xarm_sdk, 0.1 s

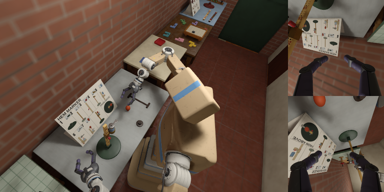R 390 -172 231, 34 62 -71, -77 62 17, 75, tips 0 -46 146, 0 46 146. L 476 277 275, 69 -57 -45, 49 82 -28, 42, tips 0 29 146, 0 -29 146. Base. Camera 203 425 1121, 6 -60 -79, -96 -24 11
right.set_servo_cartesian([389.9, -171.9, 230.9, 166.9, 43.2, -137.9])
right.set_gripper_position(506)
right.move_thumb(0.0, -46.1, 145.9)
right.move_index(0.0, 45.5, 146.5)
left.set_servo_cartesian([476.1, 277.3, 275.1, -147.5, 58.1, 177.7])
left.set_gripper_position(283)
left.move_thumb(0.0, 29.4, 145.9)
left.move_index(0.0, -29.2, 146.3)
base.move(0.0, 0.0, 0.0)

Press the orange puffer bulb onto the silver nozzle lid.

right.set_servo_cartesian([378.3, -211.7, 190.2, 171.9, 40.5, -135.1])
right.set_gripper_position(505)
right.move_thumb(0.0, -46.2, 145.9)
right.move_index(0.0, 46.2, 146.3)
left.set_servo_cartesian([476.2, 277.4, 275.1, -147.5, 58.1, 177.7])
left.set_gripper_position(287)
left.move_index(0.0, -29.3, 146.2)
base.move(0.0, 0.1, 0.0)
